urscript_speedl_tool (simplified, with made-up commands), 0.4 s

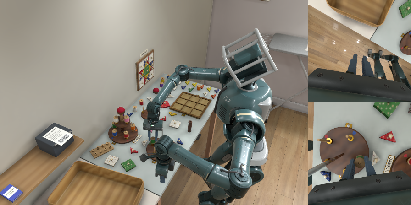R -16 1171 1156, -2 98 -20, -100 0 8, 28. L 33 994 741, 0 100 0, 23 0 97, 15. Base. Camera 1241, 0 61 79, 100 1 0

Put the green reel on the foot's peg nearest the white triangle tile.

right: speedl(in_tool([-0.002, 0.000, 0.015, -0.01, 0.01, 0.00]), a=5)
right: rq_move(253)
left: speedl(in_tool([0.000, 0.000, 0.000, 0.00, 0.00, 0.00]), a=5)
left: rq_move(219)
set_base([0.000, 0.000, 0.000])
